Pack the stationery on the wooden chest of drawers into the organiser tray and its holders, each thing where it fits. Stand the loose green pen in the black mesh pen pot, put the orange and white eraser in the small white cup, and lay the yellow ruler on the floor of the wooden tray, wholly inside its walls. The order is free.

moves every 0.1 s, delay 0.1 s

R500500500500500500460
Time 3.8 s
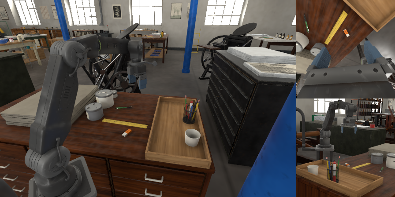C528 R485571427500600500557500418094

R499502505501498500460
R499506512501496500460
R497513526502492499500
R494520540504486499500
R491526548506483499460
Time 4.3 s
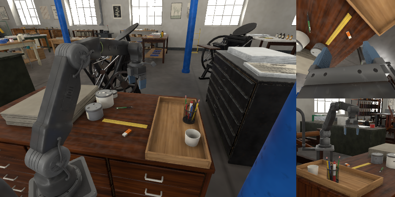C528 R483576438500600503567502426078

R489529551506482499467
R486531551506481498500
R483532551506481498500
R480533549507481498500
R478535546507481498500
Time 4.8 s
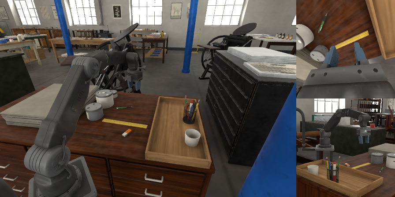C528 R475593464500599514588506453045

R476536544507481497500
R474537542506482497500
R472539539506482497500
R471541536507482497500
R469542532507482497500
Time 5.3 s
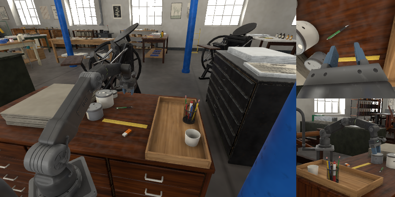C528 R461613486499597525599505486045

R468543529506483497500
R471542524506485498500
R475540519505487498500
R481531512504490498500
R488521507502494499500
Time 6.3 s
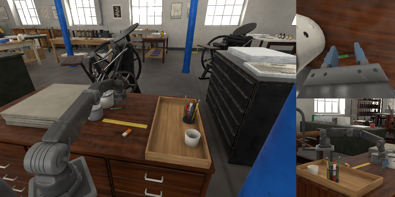C528 R445637498495594534599500515045

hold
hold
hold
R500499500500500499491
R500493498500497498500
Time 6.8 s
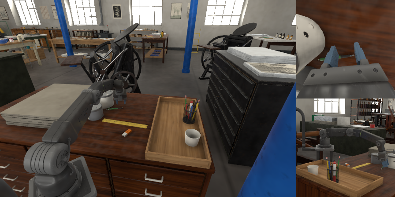C528 R446637498495594534599500515045

R499487496499492497500
R499480492498484495500
R498477489497477492500
R498479488497474491500
R498485490497472491500
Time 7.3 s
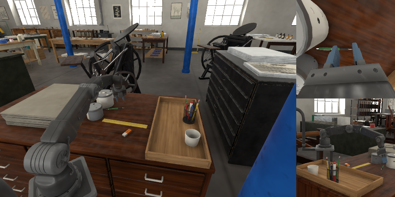C528 R445627494496596529589491545036

R499491492497472492500
R499497493496472492500
R500502495496471492500
R500507497496471493500
R500510498497471493500
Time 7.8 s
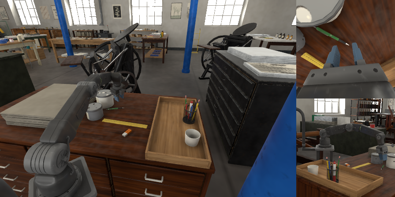C528 R444626491496598520552484584036

R500514498497471494500
R501516498496471494500
R501518497496472494500
R500517497497474495500
R500515497497478497500
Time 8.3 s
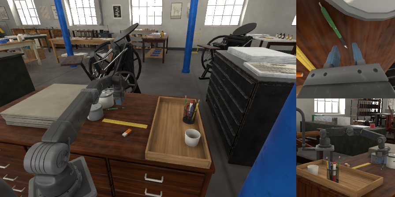C528 R445635489498599513502487599036

R500511498497484498500
R500506499499490499500
R500502499500495499500
hold
hold
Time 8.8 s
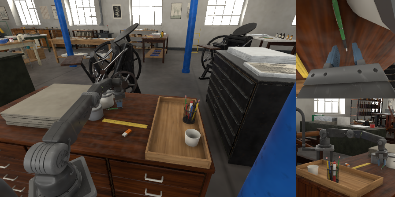C528 R445638488499599510484490598036

hold
R500505501
R500511501
R500515500
R500514500500501500500
R500512500
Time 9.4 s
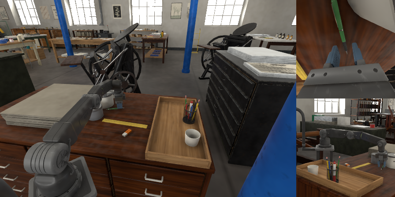C528 R445642489499599510485490598036

R500508500
R500504500
hold
hold
R500500500500500500464
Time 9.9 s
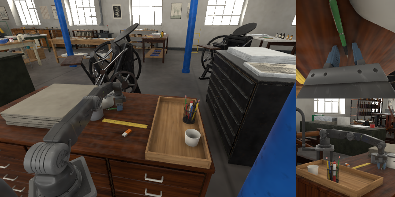C528 R445645488499599510485490598036

hold
hold
hold
hold
hold
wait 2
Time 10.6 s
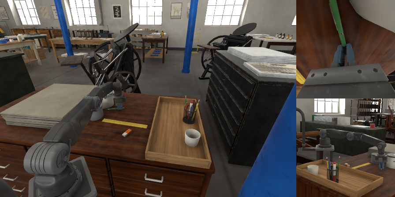C528 R445645488499599510485490598009

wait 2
R500495500
R503489500
R516480500500502496500
R531474499501504492500
R545471498502506488500
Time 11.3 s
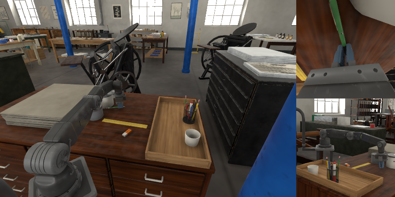C528 R449639488503599510487490599009

R554472497502508485500
R558472495502508484500
R559472493502508483500
R559471492503507483500
R558470491503507483500
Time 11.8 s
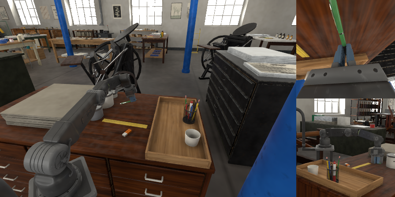C528 R478624486531594512497488599009

R557469489502507483500
R556469487502506482500
R555466485502506482500
R553465484502505482500
R552465482501505482500
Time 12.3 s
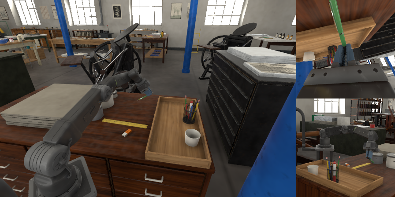C528 R508607479561579510504484599009

R551464481501504481500
R550463479500504481500
R549461478500503481500
R548461477500502480500
R547461476499501479500
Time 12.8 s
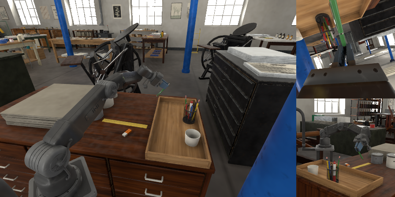C528 R538585467586550506505481598009

R545462475497500479500
R543463474496499479500
R538469474495497479500
R534476475495496480500
R528489478494494483500
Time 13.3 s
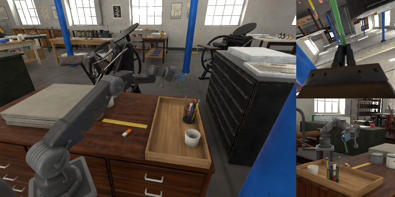C528 R558569454598519506497487599009

R523500481493493486500
R516512486494493490500
R510519489495493494500
R504520493496494497500
R502516496
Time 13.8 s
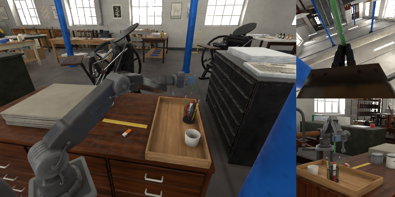C528 R567573446599501517483499599009

R500509499
R500503499500499500500
hold
R500500500500500500500
hold
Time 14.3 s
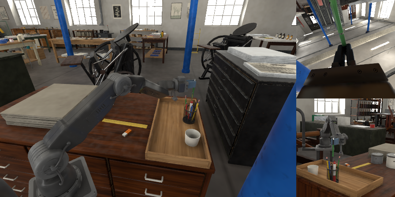C528 R567576445598500519481500598009

R500505500
R501510500
R501519500
R500525500
R500530500
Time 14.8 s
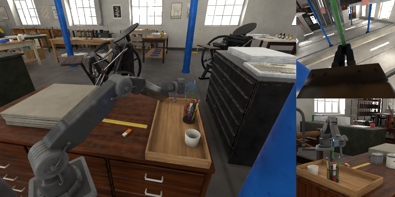C528 R567583445598500519481500598009

R500530500
R500528499
R500525500
R500521500
R500517500
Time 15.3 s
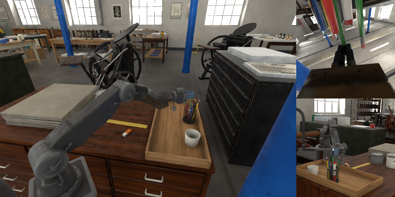C528 R567597445598500519481500598009

R500511500
R500507500
hold
hold
R500500500
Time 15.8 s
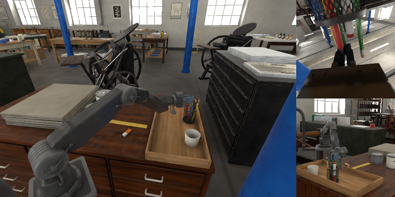C528 R567601445598500519481500598009

hold
R500500500500500500510
R500500500500500500509
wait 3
R500495500
R499489500
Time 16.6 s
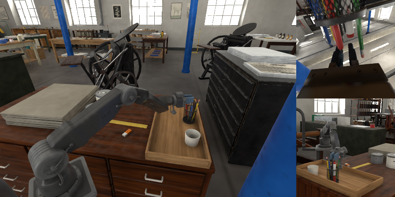C528 R567600445598500519481500598018

R498479499500503503500
R495472499500505506500
R490475498501507510500
R485486497502508514540
R479499498502508518500
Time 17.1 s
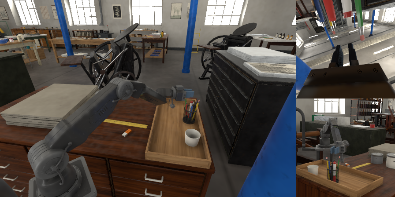C528 R564590445599511511489497599018

R475509498502507520500
R470519498502506521500
R466524499502505522500
R462529500501505523500
R458533500501505523500
